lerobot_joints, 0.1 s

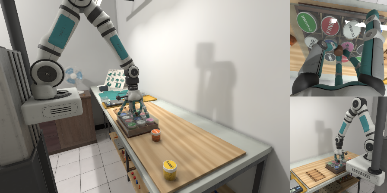R joints 1 21 131 -3 27 -38, 457 -11 952, 3 -3 -100, 77 64 0, 23, tips 0 -19 147, 97 -32 141, 11 16 146, -11 16 148, -91 -30 145. Torso joints 760. Base. Camera 138 -745 1264, 45 85 -25, 88 -48 -4
{"j1.pos": 0.9, "j2.pos": 21.2, "j3.pos": 130.6, "j4.pos": -3.1, "j5.pos": 26.6, "j6.pos": -38.0, "grip.pos": 15, "thumb_x.pos": 0.0, "thumb_y.pos": -19.1, "thumb_z.pos": 146.8, "index_x.pos": 97.4, "index_y.pos": -32.1, "index_z.pos": 141.5, "middle_x.pos": 11.5, "middle_y.pos": 16.1, "middle_z.pos": 146.2, "ring_x.pos": -10.8, "ring_y.pos": 16.4, "ring_z.pos": 147.7, "little_x.pos": -90.9, "little_y.pos": -29.7, "little_z.pos": 144.8, "t1.pos": 759.8, "forward.pos": 0.0, "left.pos": 0.0, "turn_left.pos": 0.0}

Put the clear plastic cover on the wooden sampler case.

{"j1.pos": 0.9, "j2.pos": 21.2, "j3.pos": 130.6, "j4.pos": -3.0, "j5.pos": 26.7, "j6.pos": -38.1, "grip.pos": 19, "thumb_x.pos": 0.0, "thumb_y.pos": -23.2, "thumb_z.pos": 146.8, "index_x.pos": 99.5, "index_y.pos": -32.5, "index_z.pos": 140.5, "middle_x.pos": 14.6, "middle_y.pos": 19.7, "middle_z.pos": 146.2, "ring_x.pos": -13.8, "ring_y.pos": 20.4, "ring_z.pos": 147.2, "little_x.pos": -93.9, "little_y.pos": -30.7, "little_z.pos": 142.8, "t1.pos": 759.8, "forward.pos": 0.0, "left.pos": 0.0, "turn_left.pos": 0.0}
